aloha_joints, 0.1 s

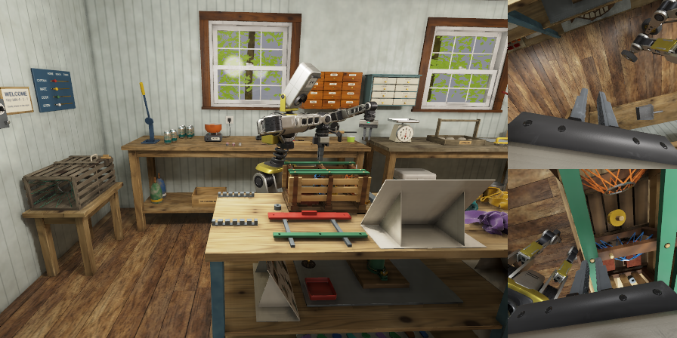R joints 103 41 -91 116 -78 92 26, 374 -130 1050, 0 0 -100, 76 -65 0, 13. L joints 124 83 -105 105 -81 107 -48, 360 430 1092, 0 0 -100, -94 -33 0, 19. Torso joints 435. Base. Camera 1167 -1369 1403, -70 66 -28, 69 73 1
[2.158, 1.451, -1.831, 1.826, -1.420, 1.866, -0.844, 0.17, 1.798, 0.721, -1.586, 2.027, -1.357, 1.612, 0.446, 0.12, 0.435, 0.000, 0.000, 0.000]

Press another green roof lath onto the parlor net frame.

[2.158, 1.450, -1.831, 1.825, -1.420, 1.866, -0.844, 0.17, 1.787, 0.719, -1.595, 2.031, -1.372, 1.604, 0.449, 0.12, 0.435, 0.000, 0.000, 0.000]
